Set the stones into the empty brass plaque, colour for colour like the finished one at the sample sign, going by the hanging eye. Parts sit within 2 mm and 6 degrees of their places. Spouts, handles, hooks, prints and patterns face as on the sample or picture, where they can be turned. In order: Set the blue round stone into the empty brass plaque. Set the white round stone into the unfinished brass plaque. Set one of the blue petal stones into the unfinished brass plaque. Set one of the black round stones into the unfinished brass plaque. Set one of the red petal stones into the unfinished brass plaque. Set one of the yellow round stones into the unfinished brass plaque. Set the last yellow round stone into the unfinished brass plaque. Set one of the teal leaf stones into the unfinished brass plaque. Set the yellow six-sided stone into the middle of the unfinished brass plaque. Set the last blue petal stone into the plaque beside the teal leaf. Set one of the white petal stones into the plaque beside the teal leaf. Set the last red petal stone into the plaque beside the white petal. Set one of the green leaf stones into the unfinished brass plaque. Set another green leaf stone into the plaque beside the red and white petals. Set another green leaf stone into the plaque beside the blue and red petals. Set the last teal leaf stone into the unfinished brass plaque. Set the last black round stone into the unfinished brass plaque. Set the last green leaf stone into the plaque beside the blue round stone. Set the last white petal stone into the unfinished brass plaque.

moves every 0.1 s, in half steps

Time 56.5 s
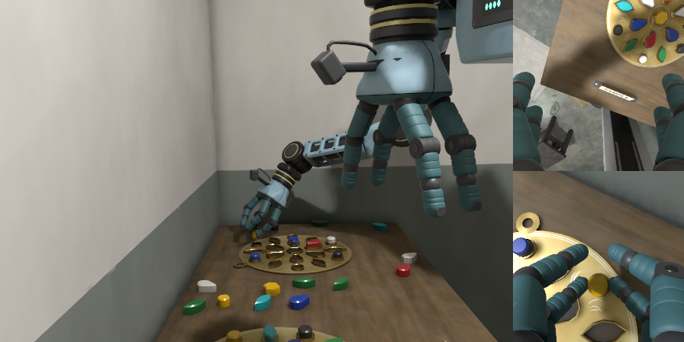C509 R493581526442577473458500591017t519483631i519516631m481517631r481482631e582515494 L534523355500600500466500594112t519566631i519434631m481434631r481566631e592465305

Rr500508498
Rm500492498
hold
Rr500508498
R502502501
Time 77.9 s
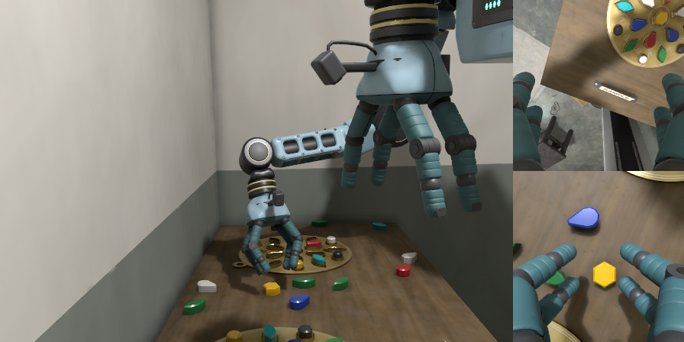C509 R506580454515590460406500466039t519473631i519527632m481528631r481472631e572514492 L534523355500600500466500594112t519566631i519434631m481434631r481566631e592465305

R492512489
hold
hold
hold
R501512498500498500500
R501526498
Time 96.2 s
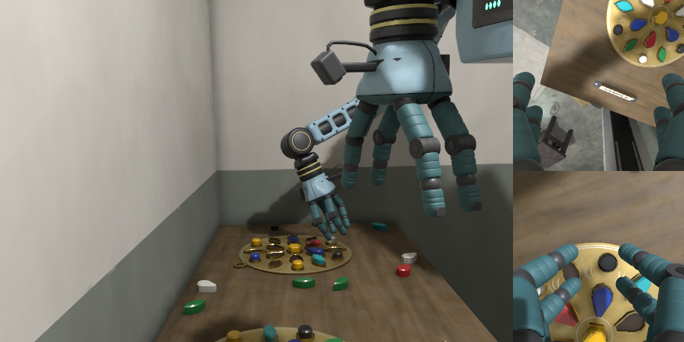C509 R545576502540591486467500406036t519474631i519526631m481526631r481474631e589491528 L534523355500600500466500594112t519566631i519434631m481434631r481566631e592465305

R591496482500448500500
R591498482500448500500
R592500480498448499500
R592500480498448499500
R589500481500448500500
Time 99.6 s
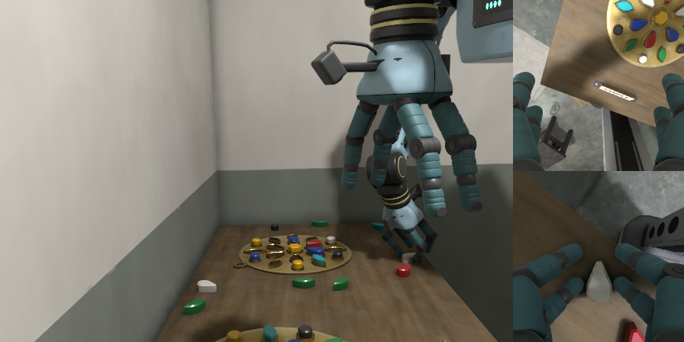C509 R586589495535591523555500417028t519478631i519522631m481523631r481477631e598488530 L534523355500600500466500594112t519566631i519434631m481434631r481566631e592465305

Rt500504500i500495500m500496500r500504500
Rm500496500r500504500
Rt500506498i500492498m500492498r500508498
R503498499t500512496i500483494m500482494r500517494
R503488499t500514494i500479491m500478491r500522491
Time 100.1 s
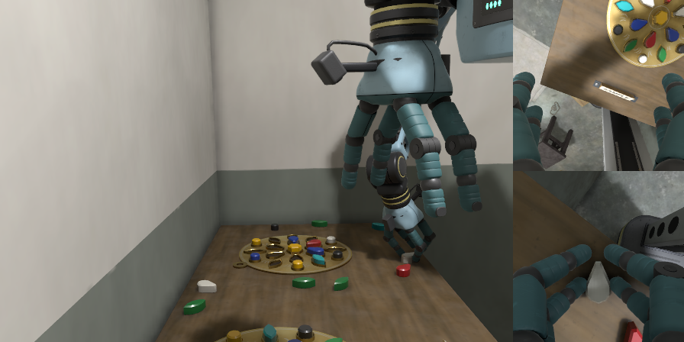C509 R586588495535591523555500417004t519489628i519509628m481518631r481481630e598488530 L534523355500600500466500594112t519566631i519434631m481434631r481566631e592465305

R500476500t500496502i500505502m500499501r500501501
R492460503500496500500m500500501r500501501
R479450505500488500500e486476518
R453448507500478500500r500503500
R429452511500470500500
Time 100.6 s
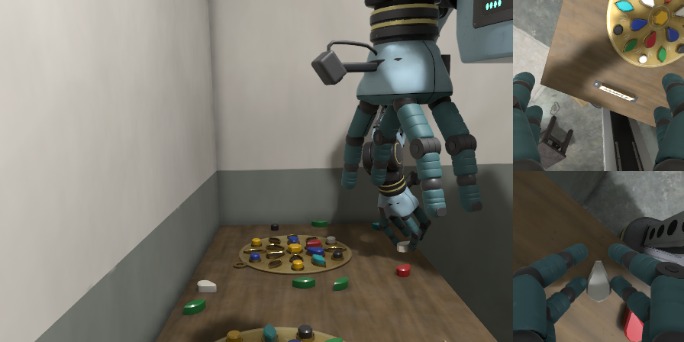C509 R582581495533591525561500421018t519483631i519517631m481520632r481480632e596484533 L534523355500600500466500594112t519566631i519434631m481434631r481566631e592465305

R403462513500462500500t500499500m500497499r500503499
R384472514500456500500i500501500r500503499
R375484516500452500500m500496499r500504499
R370492516502450501500
R370496516502450501500
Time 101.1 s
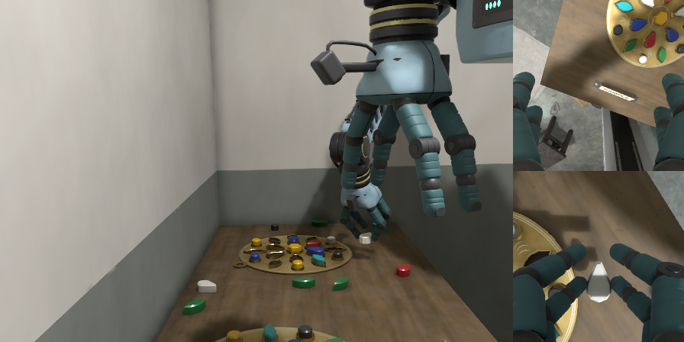C509 R559576498525591534582499442020t519482631i519518631m481520632r481481632e584485532 L534523355500600500466500594112t519566631i519434631m481434631r481566631e592465305

R370496516502450501500m500496498
R370496516499450502500m500495498r500505498
R371498514499450502500e452522475
R375504514499450502500
R384512512499450502500m500495498
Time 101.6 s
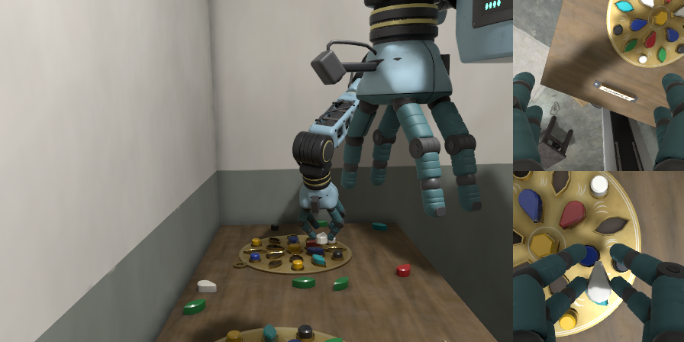C509 R533577501512591540596499473020t519482631i519518631m481520631r481481631e574490528 L534523355500600500466500594112t519566631i519434631m481434631r481566631e592465305

R402522510501454503500m500494498
R422526507501458503500r500505498
R450526506501468503500r500506498
R472520501499478502500
R488514501m500494499
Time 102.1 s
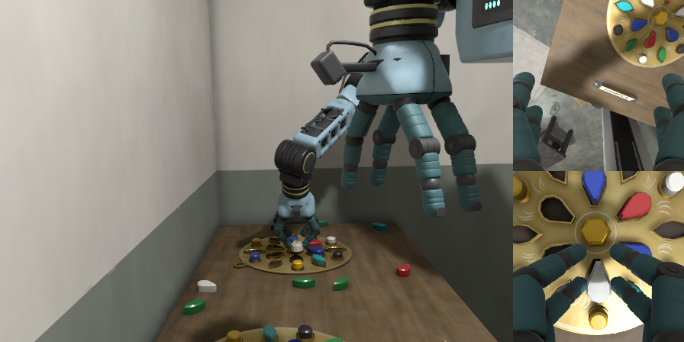C509 R520581502502591542600500496020t519482631i519518631m481519631r481481631e568493523 L534523355500600500466500594112t519566631i519434631m481434631r481566631e592465305

Rm500493499
hold
Rm500493498r500507498
hold
Rm500493498
hold
R502506501502500501500
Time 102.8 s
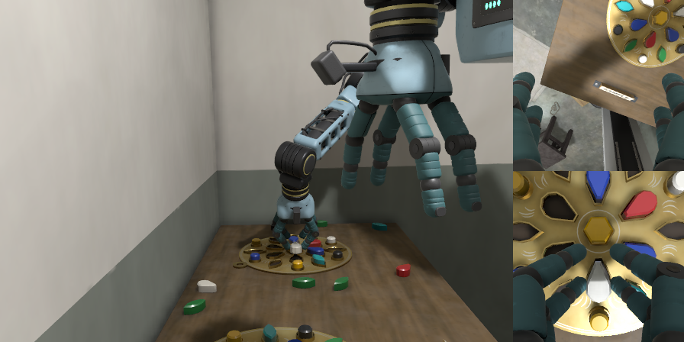C509 R519582502501591542600500497020t519482631i519518631m481519631r481481631e568493523 L534523355500600500466500594112t519566631i519434631m481434631r481566631e592465305

R502514501m500492498
R502520501503500499500r500508498
R502522501m500492497
R502520501
R503516499t500494500i500506500m500498498r500503499
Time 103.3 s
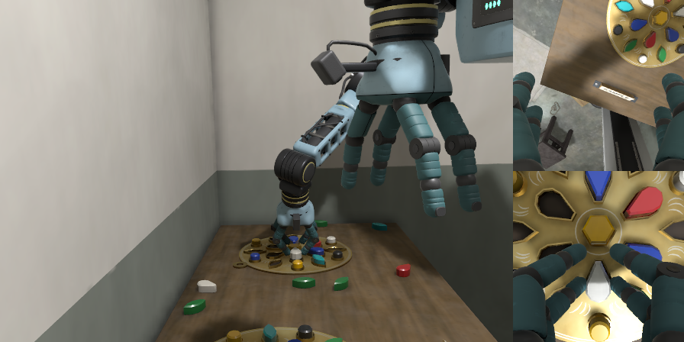C509 R519586502502590543600499497021t519481631i519518631m481519631r481481631e568496521 L534523355500600500466500594112t519566631i519434631m481434631r481566631e592465305

Rt500492500i500508500m500502498r500499499
Rm500503498r500498499
Rm500503499r500497499
Rm500504500r500496500
Rm500504502r500496501
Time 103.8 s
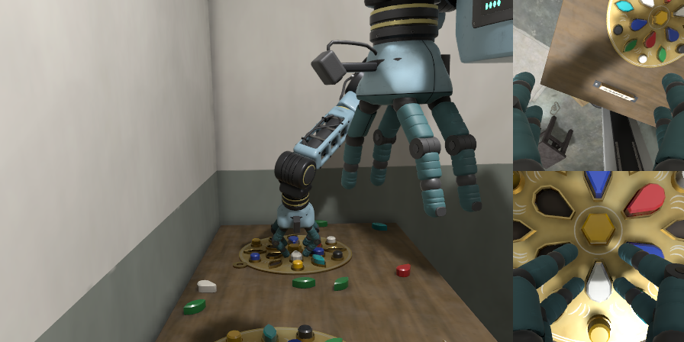C509 R519587502502590543600500497036t519474631i519526631m481523630r481477630e568496520 L534523355500600500466500594112t519566631i519434631m481434631r481566631e592465305

Rr500496501
R502496501m500502501
R502494501
R503484499
R504472497
R512458495499504502500
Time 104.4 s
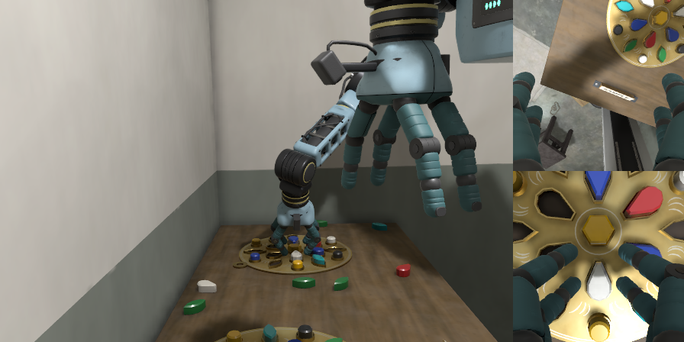C509 R519585502501590543600500497036t519474631i519526631m481526631r481474631e568495521 L534523355500600500466500594112t519566631i519434631m481434631r481566631e592465305

R526450489500510500500
R553450480500520500500
R577458468500530500500
R603472457500538500500e537502510
R621486448500544500500
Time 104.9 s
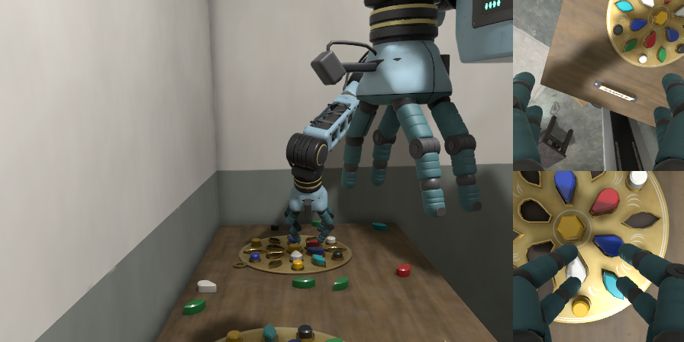C509 R529577498506591542599501484036t519474631i519526631m481526631r481474631e571491526 L534523355500600500466500594112t519566631i519434631m481434631r481566631e592465305

R633494443501548498500
R637498440499548497500
R638500438499548497500
R638500438498548499500
R631504442500548500500
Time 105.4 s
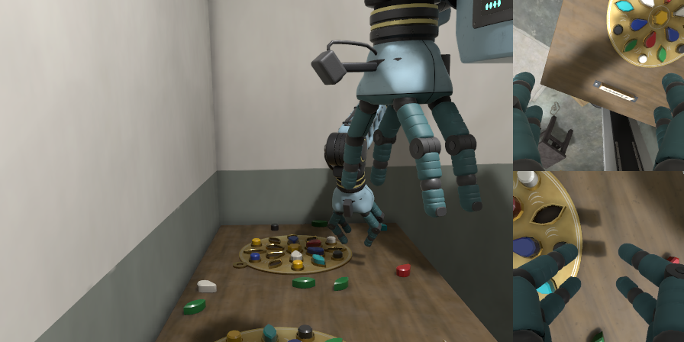C509 R556576487519591538589500454036t519474631i519526631m481526631r481474631e582495526 L534523355500600500466500594112t519566631i519434631m481434631r481566631e592465305

R622508446500548500500
R603516454500544500500e562520480
R582524464498540499500
R556524475498530499500
R535522484498520499500
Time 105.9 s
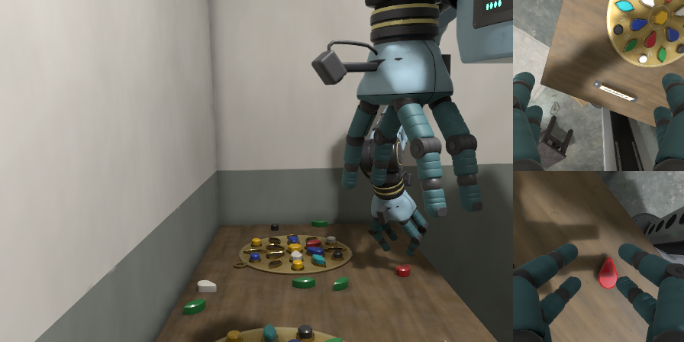C509 R575579479529591530572500431036t519474631i519526631m481526631r481474631e593498523 L534523355500600500466500594112t519566631i519434631m481434631r481566631e592465305

R517514493500512500500
hold
R503502499500502500500
hold
hold
R501512498
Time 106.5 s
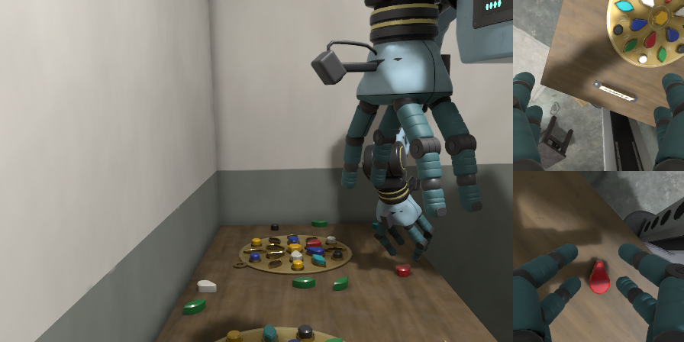C509 R577581478530591529569500427036t519474631i519526631m481526631r481474631e595499522 L534523355500600500466500594112t519566631i519434631m481434631r481566631e592465305

R502526496
R502536496
R502536496
R501528498
R502520501
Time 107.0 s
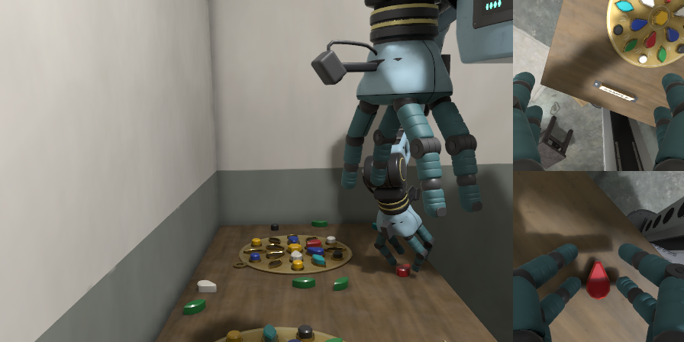C509 R577587477531591529569500427036t519474631i519526631m481526631r481474631e594501519 L534523355500600500466500594112t519566631i519434631m481434631r481566631e592465305

hold
R502506501
hold
Rt500506500i500495500m500495500r500506500
hold
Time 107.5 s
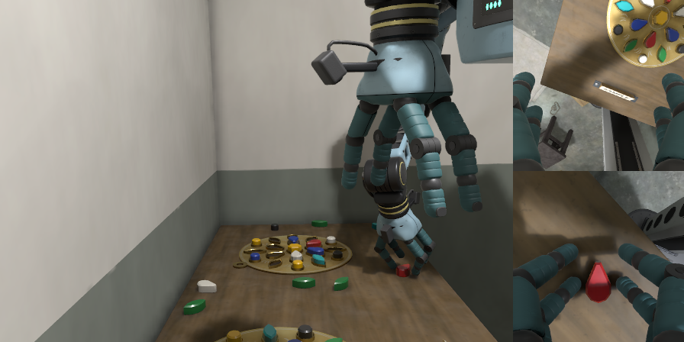C509 R577588477531591529569500427034t519475631i519525631m481525631r481475631e594501519 L534523355500600500466500594112t519566631i519434631m481434631r481566631e592465305

Rt500506500i500495500m500495500
Rt500501500i500499500m500499500r500502500
Rt500507498i500490497m500490497r500510497
Rt500502500i500497500m500497500r500502500
R502498501t500506498i500492497m500491497r500509497
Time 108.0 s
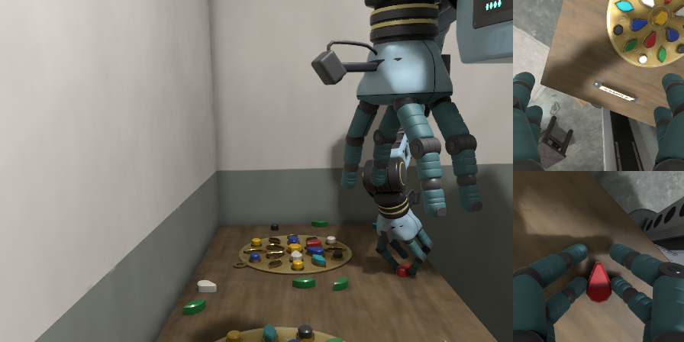C509 R577588477530591529569500427017t519483630i519517630m481520631r481481631e594501519 L534523355500600500466500594112t519566631i519434631m481434631r481566631e592465305

R502488501t500509497i500486495m500483494r500517494
R500476500t500498501i500502501m500498500r500501500
R494460503
R481450510500502500500r500501500
R459446522500506500500
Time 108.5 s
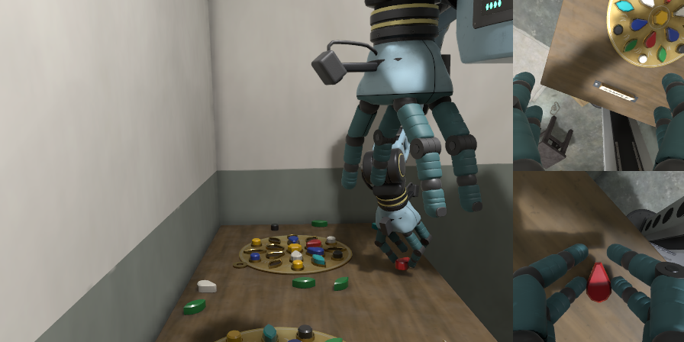C509 R576583478530591529569500427018t519483631i519516630m481520631r481480631e594499521 L534523355500600500466500594112t519566631i519434631m481434631r481566631e592465305

R439452531500508500500m500497500r500503500
R414462544500510500500e469486516
R400474550500510500500m500496499r500503499
R391486554501512498500m500496499r500504499
R387492557500512500500
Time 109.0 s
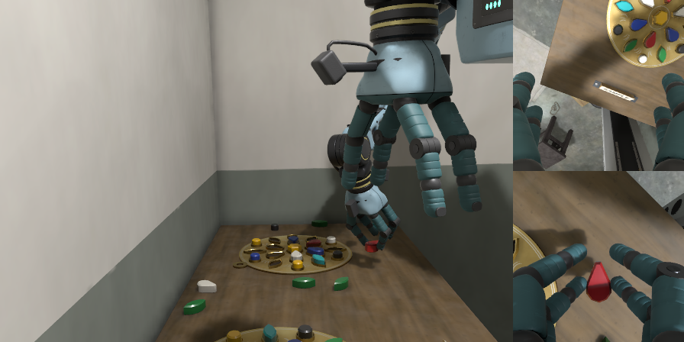C509 R560576485533591526564499423020t519482631i519518631m481520632r481480632e588497524 L534523355500600500466500594112t519566631i519434631m481434631r481566631e592465305

R386496556500512500500m500496499
R386498556502512501500m500495499
R386498556502512501500r500505499
R386498556501512503500r500505498
R386498556499510502500
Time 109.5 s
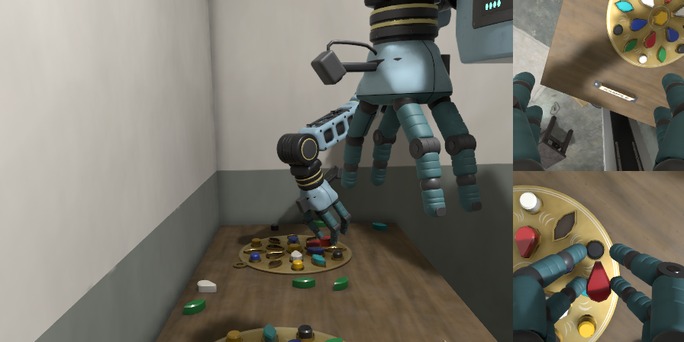C509 R537576495535590524557499418020t519482631i519518631m481519632r481480632e577498522 L534523355500600500466500594112t519566631i519434631m481434631r481566631e592465305

R386498556501510503500m500495498
R392504552501510503500m500494498r500505498
R400512550501512503500r500506498
R418520541501510503500
R437526530502510501500m500494498
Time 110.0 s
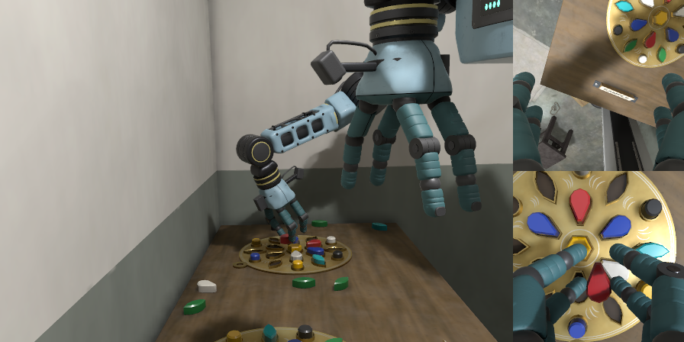C509 R516578505537591520550499414020t519482631i519518631m481519631r481481631e564499515 L534523355500600500466500594112t519566631i519434631m481434631r481566631e592465305

R458524521
R477522510502504501500
R488512505m500493498r500507498
hold
hold
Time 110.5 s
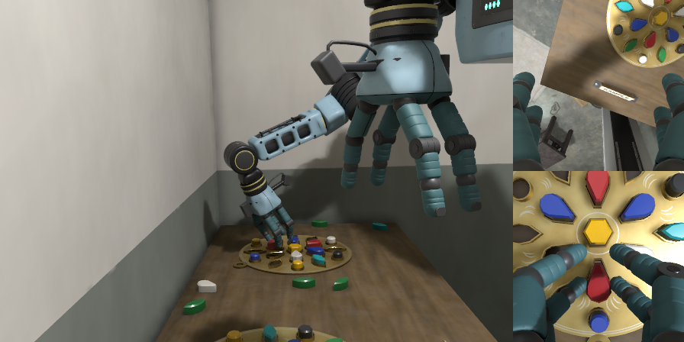C509 R510582508538590520548499412020t519482631i519518631m481519631r481481631e558500510 L534523355500600500466500594112t519566631i519434631m481434631r481566631e592465305

hold
Rr500508498
hold
R503500499
R503508499499502502500m500492497r500508498
R503516499
R503522499500504500500
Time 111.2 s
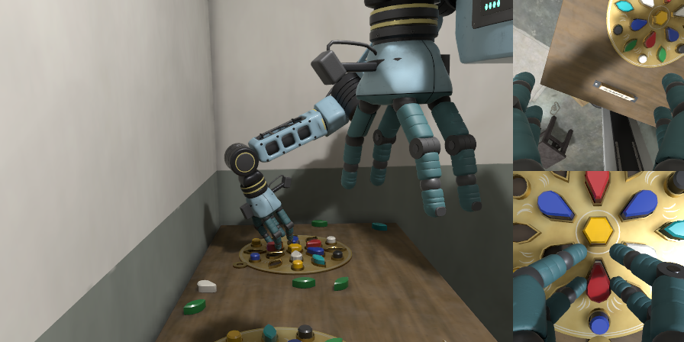C509 R510583508537591520547500412020t519482631i519518631m481519631r481481631e558500510 L534523355500600500466500594112t519566631i519434631m481434631r481566631e592465305

R503522499500502500500r500509498
R501520498
R501514498t500494500i500506500m500498498r500503498
R503508499t500492499i500508500m500501498r500500498
Rm500502498r500498498
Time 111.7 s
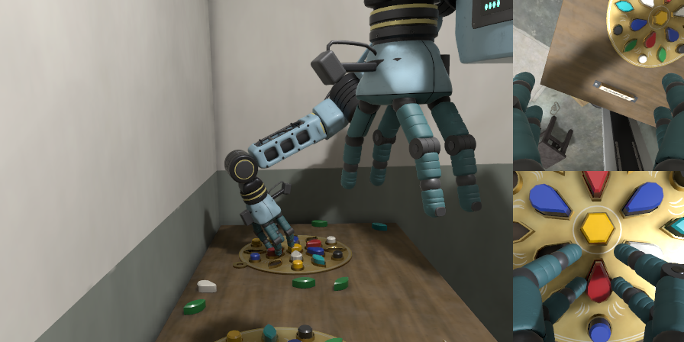C509 R510587508538591519546499411031t519476631i519523631m481520630r481480631e557501507 L534523355500600500466500594112t519566631i519434631m481434631r481566631e592465305

Rt500497500m500503499r500498499
Rm500503500r500497499
Rm500504501r500496500
Rm500504502r500496501
hold
R503494499r500498501
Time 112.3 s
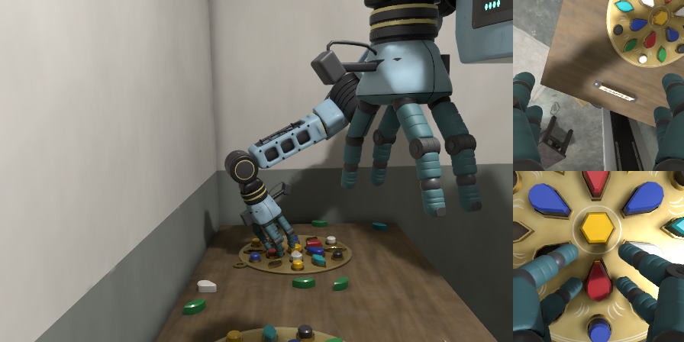C509 R510587508537591519547500411036t519474631i519526631m481526631r481475630e557501507 L534523355500600500466500594112t519566631i519434631m481434631r481566631e592465305

R503484499
R503472499
R506458489500506500500
R510448476500512500500t500501500m500499500
R516448452500522500500t500506498i500492498m500491498r500508498
